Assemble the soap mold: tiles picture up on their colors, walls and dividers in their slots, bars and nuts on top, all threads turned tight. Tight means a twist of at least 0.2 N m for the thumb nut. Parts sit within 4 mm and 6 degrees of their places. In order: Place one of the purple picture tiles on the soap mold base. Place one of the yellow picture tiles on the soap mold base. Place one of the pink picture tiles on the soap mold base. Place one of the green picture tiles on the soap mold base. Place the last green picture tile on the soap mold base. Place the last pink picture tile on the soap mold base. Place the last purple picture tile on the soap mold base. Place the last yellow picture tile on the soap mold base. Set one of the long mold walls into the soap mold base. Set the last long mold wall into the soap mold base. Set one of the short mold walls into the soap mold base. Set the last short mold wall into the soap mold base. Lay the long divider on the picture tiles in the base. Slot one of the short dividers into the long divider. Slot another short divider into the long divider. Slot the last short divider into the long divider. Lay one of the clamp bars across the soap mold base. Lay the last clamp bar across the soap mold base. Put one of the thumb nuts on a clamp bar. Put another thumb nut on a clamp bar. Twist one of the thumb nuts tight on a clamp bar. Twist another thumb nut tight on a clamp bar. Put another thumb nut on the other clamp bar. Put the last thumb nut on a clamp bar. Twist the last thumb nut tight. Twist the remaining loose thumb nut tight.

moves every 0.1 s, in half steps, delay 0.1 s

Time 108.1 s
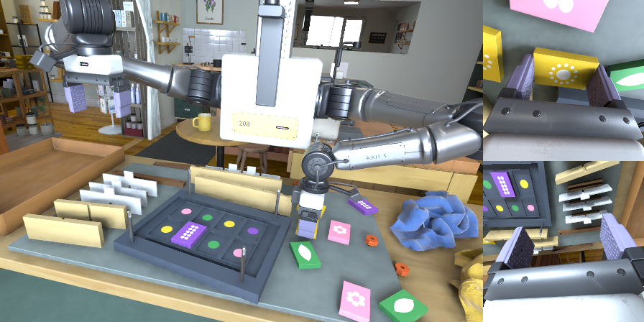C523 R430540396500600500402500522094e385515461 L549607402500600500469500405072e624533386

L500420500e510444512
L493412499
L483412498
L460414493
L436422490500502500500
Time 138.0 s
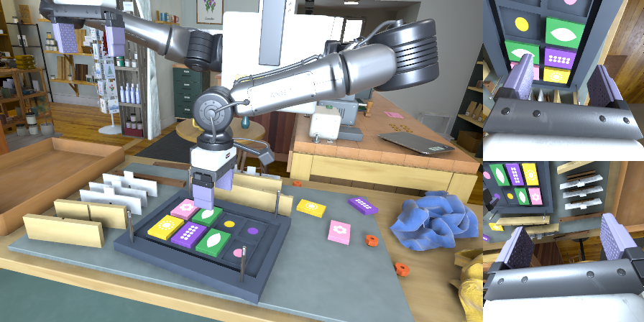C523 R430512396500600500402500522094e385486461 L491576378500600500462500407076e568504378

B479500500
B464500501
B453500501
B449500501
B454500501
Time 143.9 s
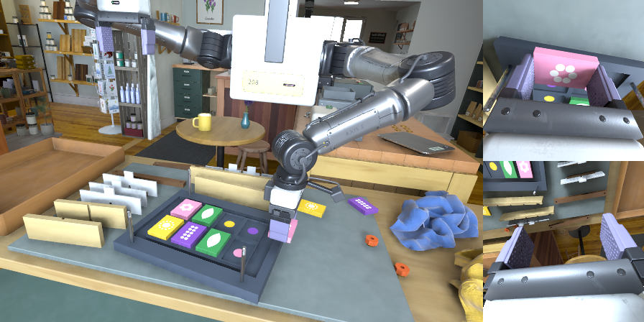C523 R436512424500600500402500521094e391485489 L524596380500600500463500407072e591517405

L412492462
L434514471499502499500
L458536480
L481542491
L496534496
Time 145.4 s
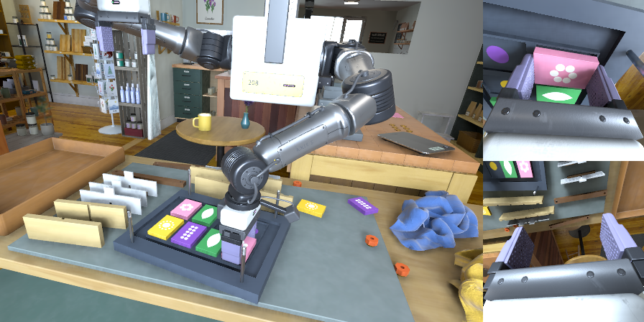C523 R436512424500600500402500521094e391486489 L505604372500600500462500408072e572527408

L500506500500500500510
L500504500500500500504
hold
hold
hold
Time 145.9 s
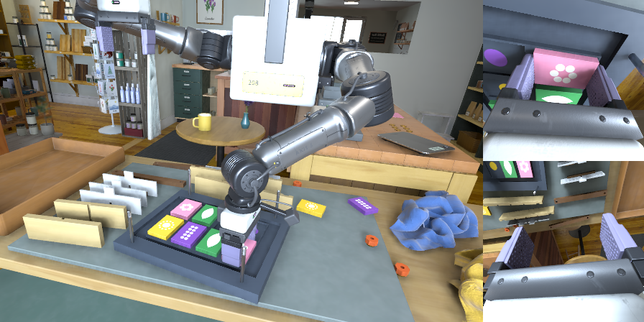C523 R436512424500600500402500521094e391486489 L505605372500600500462500408076e572527408

hold
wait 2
L500482500
L501462501
L507438504
L517424511500504500484e539442490
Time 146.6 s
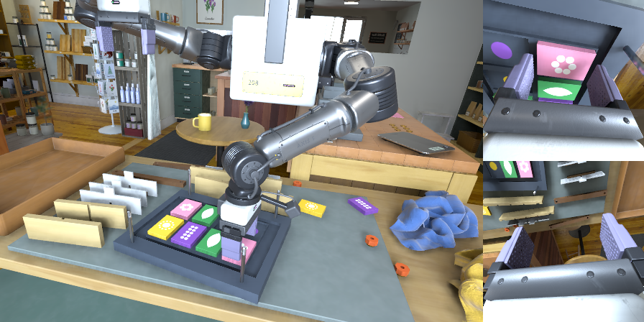C523 R436512424500600500402500521094e391486489 L506597373500600500462500408076e575522407

L539422525500510500500e562432489
L564430540500516500500
L586446555500520500500
L596464564503524500500
L600494568503526500500
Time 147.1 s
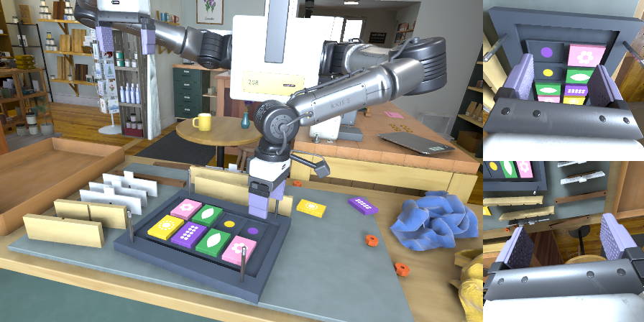C523 R436512424500600500402500521094e391485489 L524580384500600499448499415076e599507406

L600518568501526499500e598492517
L602528570501526499500e596496523
L602530567501526499500e599502529
L603532568501524499500e596510535
L600532568503524500500e594508540
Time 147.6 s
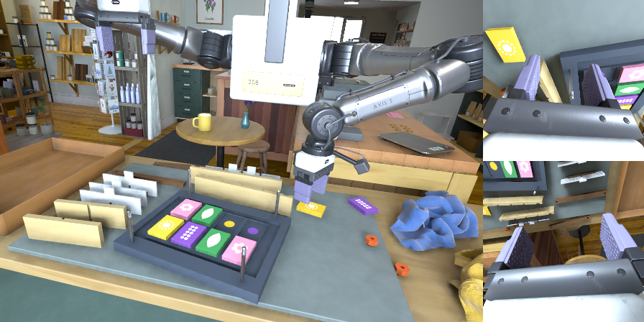C523 R436512424500600500402500521094e391485489 L552587403500600499429499430060e626507413

L600530568501526501500
L600528565500526500500
L600530565501526499500
Re500500500 L599530567501524499500e598534580
L599530567500524500500e601544597
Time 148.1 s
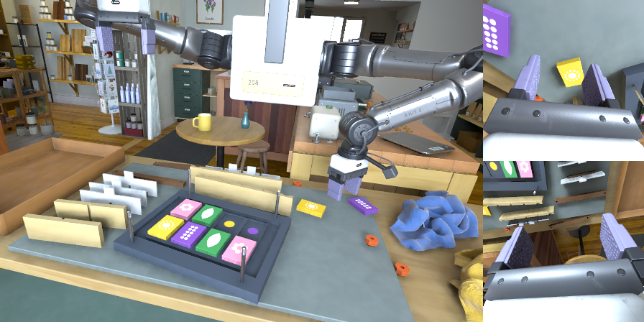C523 R436512424500600500402500521094e391485489 L579595421500600500414500449060e653513430

L594528563500524500500e590536603
L576528551501520499500e566526585
L554530536500514500500e541518562
L529532519e520514532
L513528507499502499500e502514507
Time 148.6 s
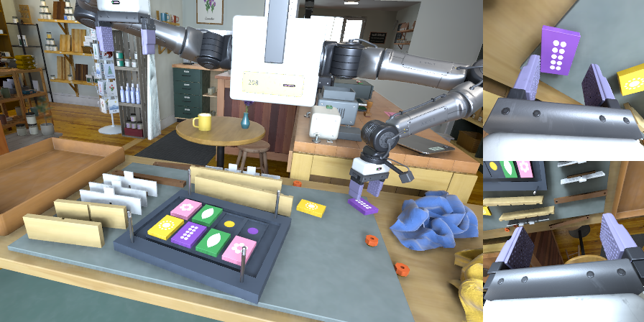C523 R436512425500600500402500521094e391486489 L598603434499600500407499463060e669519450

L503516500
L500506500
hold
hold
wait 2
L499500499
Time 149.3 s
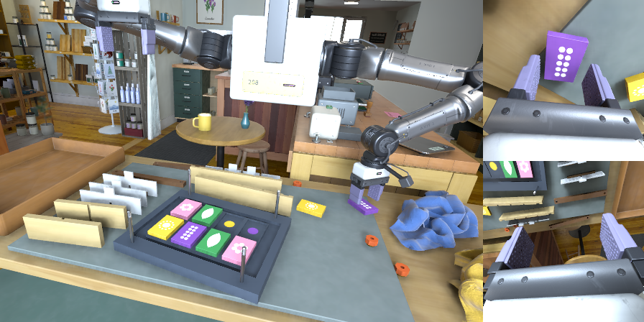C523 R436512424500600500402500521094e391485489 L598605434500600499407500464060e668521450

hold
hold
hold
L501510501
L503520503503502500500
L503524503
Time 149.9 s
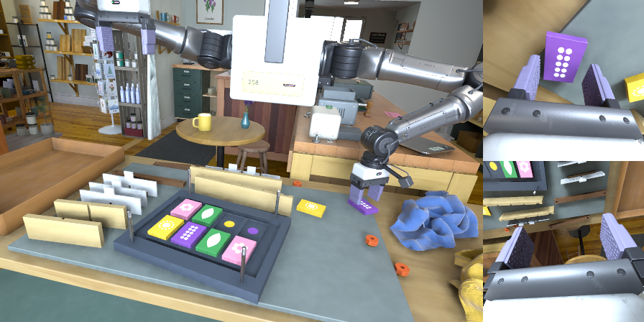C523 R436512424500600500402500521094e391485489 L598607434500600500407500464060e668521449

L501520499500500500480
L500514500
L500506500
hold
hold
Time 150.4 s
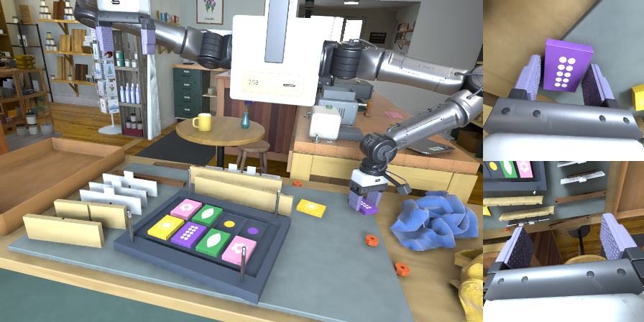C523 R436512424500600500402500521094e391485489 L598611434500600500407500464050e667523448

L500500500
hold
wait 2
L499482499
L494460495500502500500
L477432478500506500500
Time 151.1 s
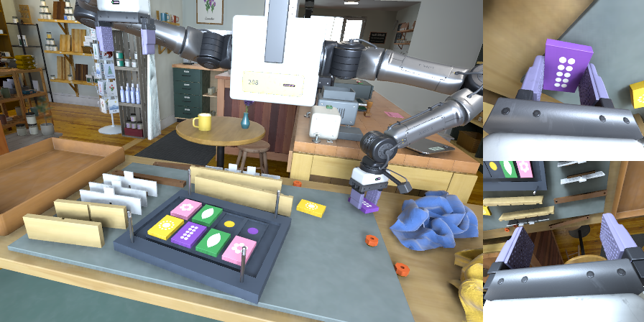C523 R436512425500600500402500521094e391485489 L598606433500600500406500465049e668521449

L456414462500510500500
L428418460500518500500e458470437
L407434465500524500500
L395454460500526500500
L391468450500528500500
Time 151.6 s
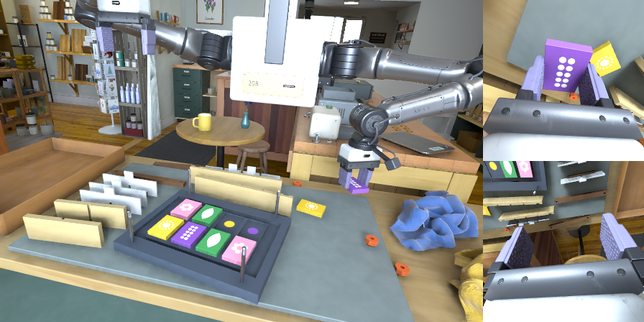C523 R436512425500600500402500521094e391486489 L577587423500600500402500482049e654514431

L390476445500528500500
L392476446500528500500
L392476446499528501500e397484440
L392476446499528501500e395480449
L392474446499526501500
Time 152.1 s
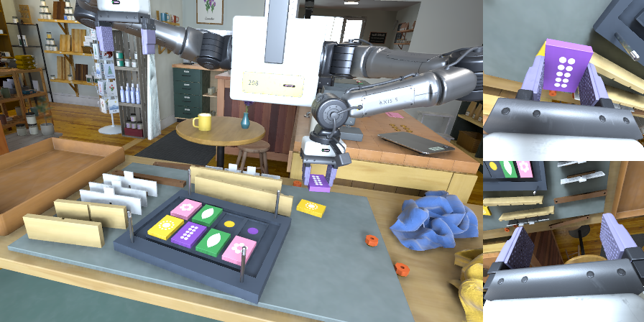C523 R436512424500600500402500521094e391485489 L547580408500600500400500509049e625510412

L392476446500526500500
L392480446500528500500
L396490447499528501500
L413516455499522501500
L434544466499516501500e425526493
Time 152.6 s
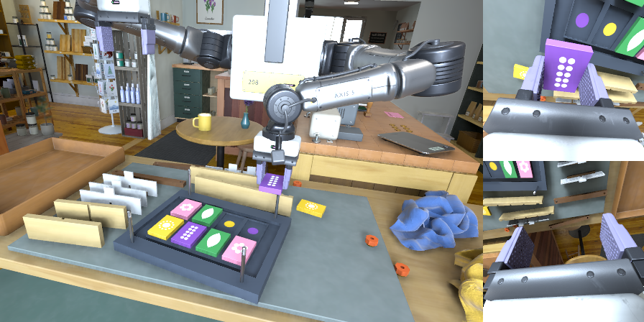C523 R436512424500600500402500521094e391485489 L519578394500600500406500533049e597511405

L461564480499510501500
L484574491
L498582496500502500500
L503578500
L503560500
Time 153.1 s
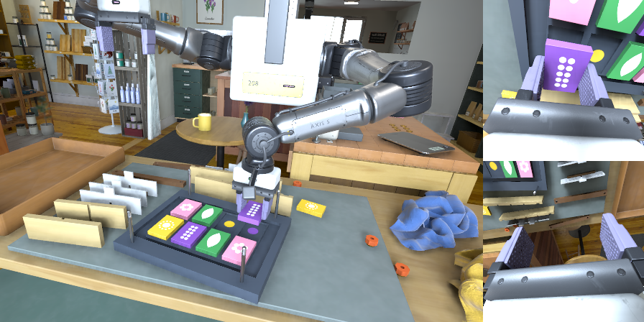C523 R436512424500600500402500521094e391486489 L513597391500600501408500538049e589523406

L501538499
L500518500
hold
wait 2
L501500499
L503502500
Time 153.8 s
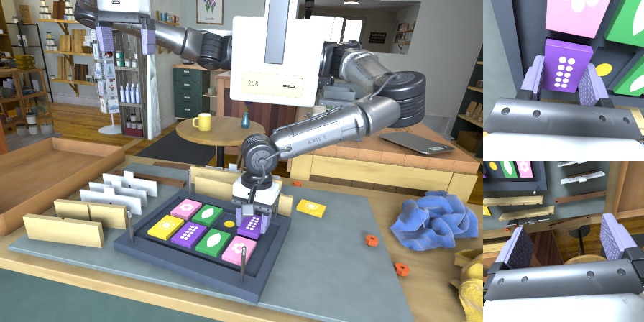C523 R436512424500600500402500521094e391486489 L513603391500600500407500538049e588526406

L503502503
L503502503
L501504501
L500506500
L499506499
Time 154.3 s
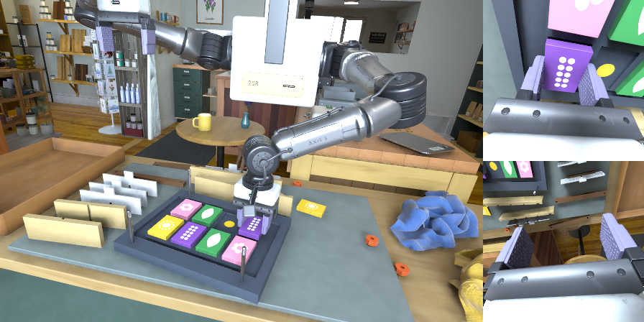C523 R436512424500600500402500521094e391486489 L514604392500600500407500538049e588527406

L499506499
L500508500500500500510
L500506500500500500504e497496500
L500502500
hold
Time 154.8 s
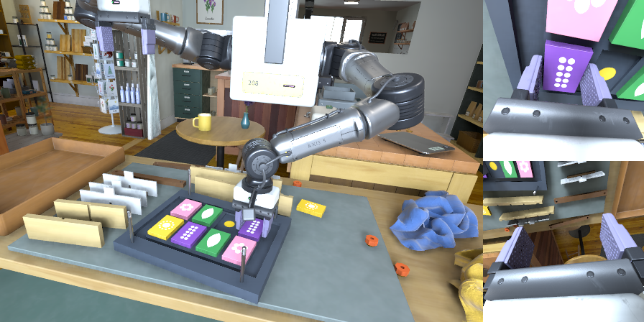C523 R436512424500600500402500521094e391486489 L514605392500600500407500538057e588527406

hold
hold
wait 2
L500482500
L500462500
L503438500
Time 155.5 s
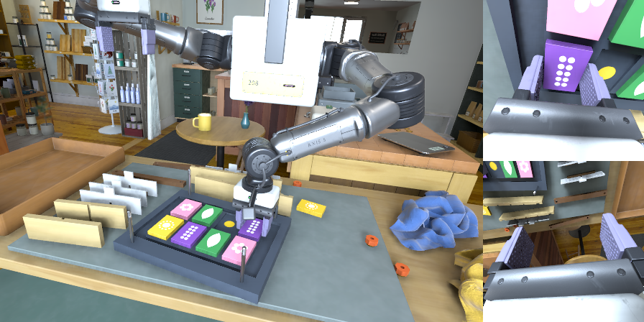C523 R436512425500600500402500521094e391486489 L514602392500600500407500538053e588525406

L507422507500500500532
L525416520500502500500
L547422538500504500500e559442501
L570430557500504500500
L588444570500506500500
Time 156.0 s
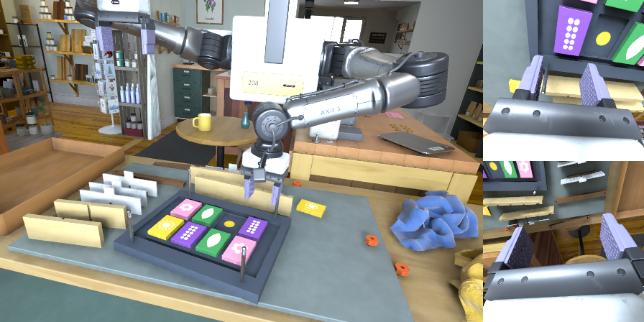C523 R436512424500600500402500521094e391486489 L521582398500600499408500540060e602511406

L596484576500508500500
L599526578500508500500
L596566578500506500500
L591594576500506500500e572548528
L576600562501506499500
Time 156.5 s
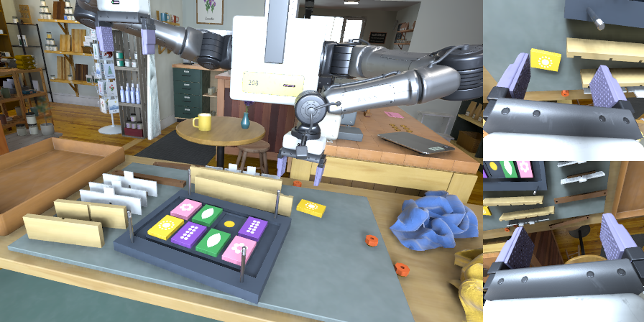C523 R436512424500600500402500521094e391486489 L547586418499600498411500545085e626515413

L556590546
L531568526500502500500
L513542509
L503518500
L500506500
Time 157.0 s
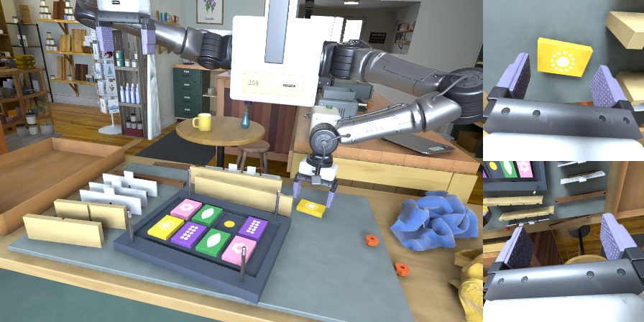C523 R436512424500600500402500521094e391486489 L558605427499600498412500548085e632525416

hold
hold
L500510500
L500520500
L500522503501500499500
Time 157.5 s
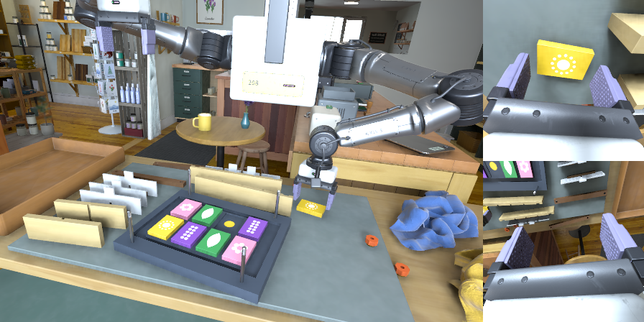C523 R436512424500600500402500521094e391486489 L558607427499600498412500548085e631526416

L500520500501500499480
L500514500
L500506500
hold
hold
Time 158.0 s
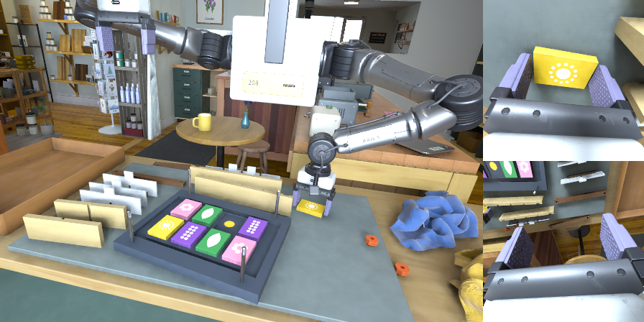C523 R436512424500600500402500521094e391486489 L558611427500600499412500548073e630528416

hold
hold
hold
L500500500500500500490
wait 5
L500482500
L500462500
L496438496500498500500
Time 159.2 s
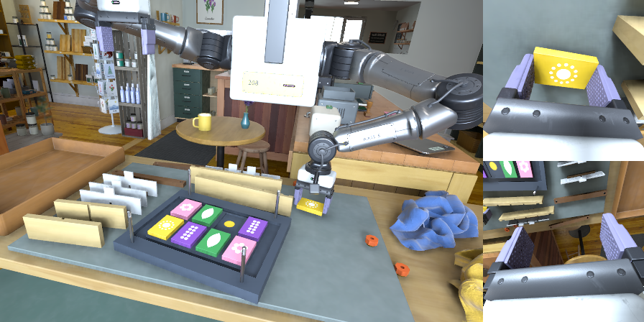C523 R436512424500600500402500521094e391486489 L558607427500600499412500548072e631526416

L490420493500490500500
L471414484501474501500e485450489
L451416476501458501500
L428418463500442500500
L412424457501428499500
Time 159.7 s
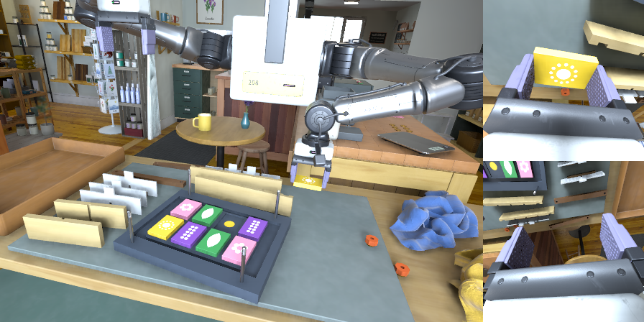C523 R436512424500600500402500521094e391485489 L547584422500600499402500518072e625514412

L403440451501422499500
L402460450500422500500
L402484450499422501500e410498479
L403506451499422501500e406506484
L402526450500420500500e403520490
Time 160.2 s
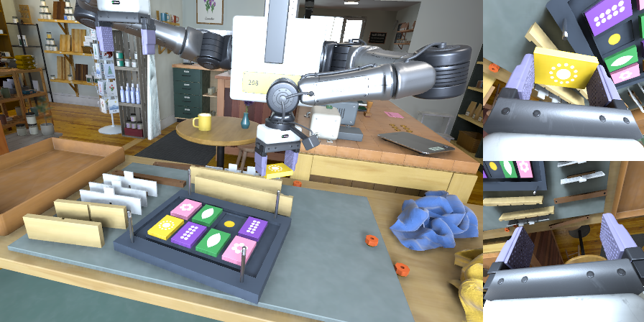C523 R436512424500600500402500521094e391486489 L520575408501600500416500446072e600511406

L405544453500422500500e408536496
L418566459499432501500e414548502
L434582466499444501500e425554507
L461588477499462501500
L480580487499480501500
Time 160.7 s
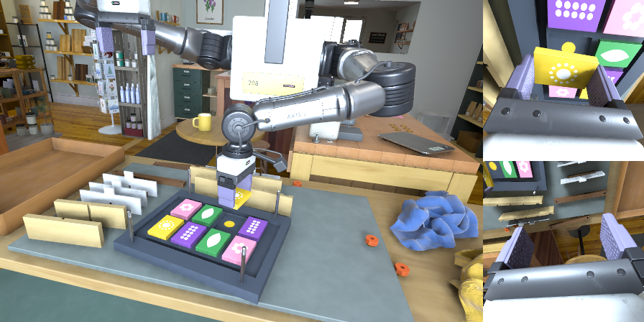C523 R436512425500600500402500521094e391486489 L500593398500600501459501409072e578524407

L493564493499492501500
L499542499
L503520500
L501506499
hold
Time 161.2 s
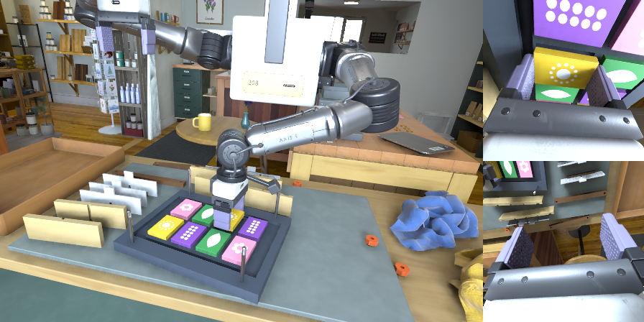C523 R436512424500600500402500521094e391486489 L499603397500600500462500407072e576530408

hold
hold
L500502503500500497500
L502504504498500496500
L500504503
L501504501499500499500
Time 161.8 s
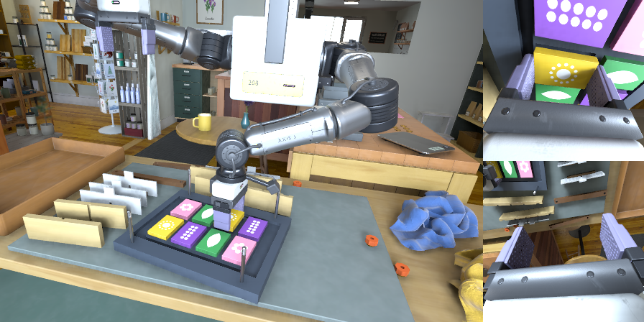C523 R436512424500600500402500521094e391486489 L499603398501600499462500407072e575531408

L500504500
L500506500
L500508500
L500508500500500500510
L500504500500500500505
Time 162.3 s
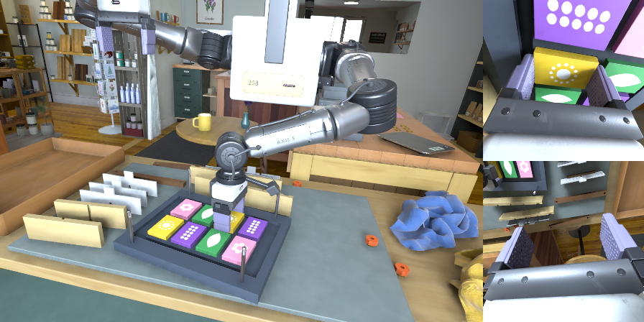C523 R436512424500600500402500521094e391486489 L499605398502600499462500407072e575532408

hold
L501500501
hold
hold
hold
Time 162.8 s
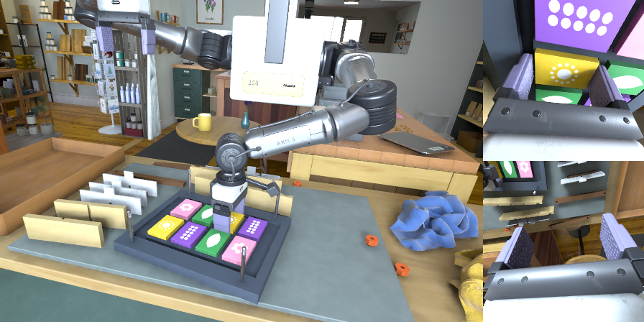C523 R436512424500600500402500521094e391486489 L499605398502600499462500407077e575532408

hold
R510512501500506500460 L500484500
R523526502500516500460 L500462500
R543548504500530500460 L507434498e517458491
R563568506500544500500 L518414498e525442488
R575580507500552500460 L542414496e549444488
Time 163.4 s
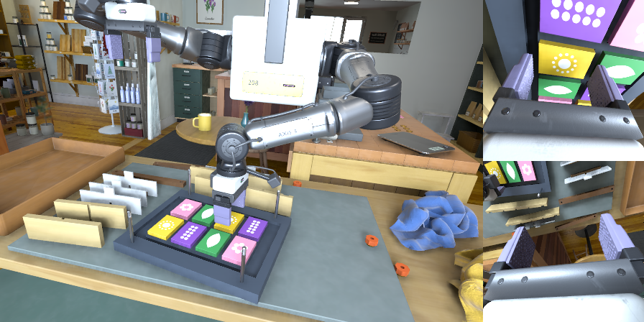C523 R443520425500600500407500538082e392487486 L500594398501600499462500407077e579523406

R581588507500556500460 L568426495e576452491
R585590508499558499460 L589442495e593462496
R584592510500560497466 L603454495e603466503
R584592510501560499500 L610462493501500501500e611470510
R582590508500558500500 L610462493
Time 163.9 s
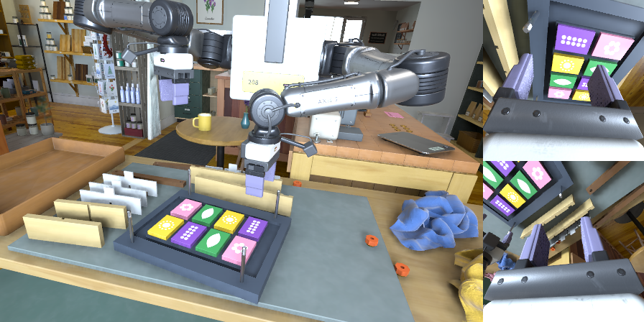C523 R466544427500600500440500580037e400491471 L522577397501600499462499407077e604512406

R584588507499560499500 L613462493
R582590508499560499500 L610462493
R582590508500558500500e565538427 L609462494
R582590508500558500500e567544431 L610460493
R580588508500558500500e573554436 L609460492
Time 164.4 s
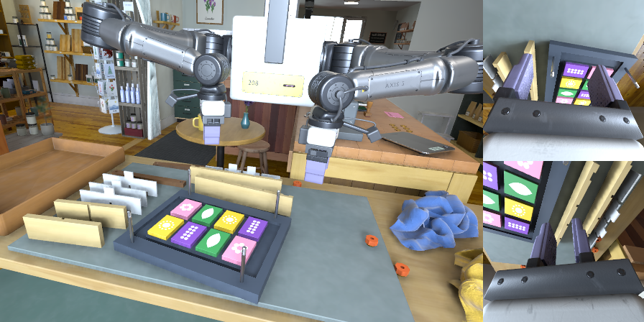C523 R489569429499600500492500600025e416502451 L553566395501600499462499407077e634507417

R578586510500556500500 L607462493501500501500
R564576507499546499500 L600466495
R547562505499534499500 L588470494e561486551
R523548502500520500500 L561478496e540488537
R508536500500508500500 L535486497
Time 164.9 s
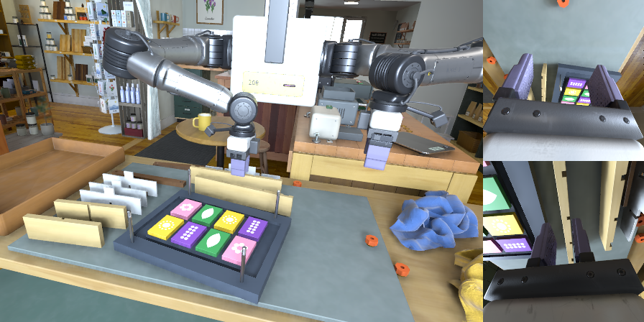C523 R506590432500600500533500594025e430516441 L580557393500600500462500407077e653504431

R500518500 L514494499
R500504500
L501500499
hold
hold
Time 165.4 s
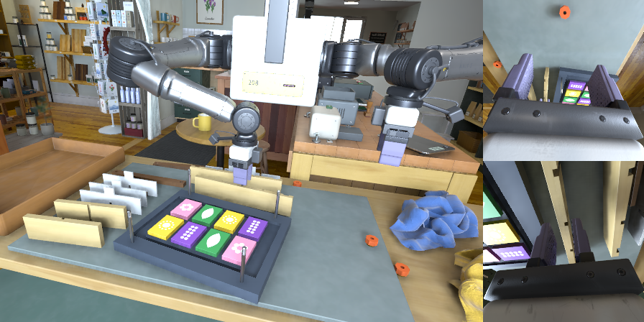C523 R506594431500600500535500594025e431518441 L583555393500600500462500407077e655504432

hold
R499500499
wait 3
R500520500
R500542503
R502548504
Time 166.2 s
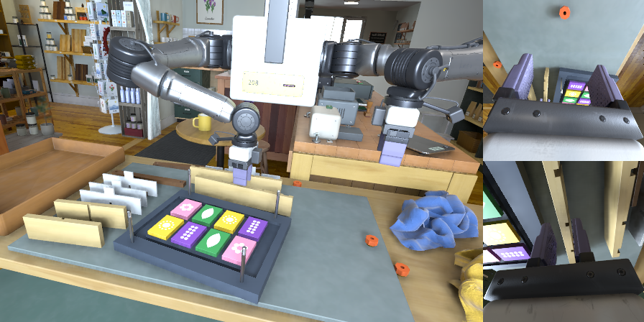C523 R506597431500600500535500594025e431521441 L583555393500600500462500407077e654504432

R501540501500500500482
R499524499
R499510499
hold
R500500500
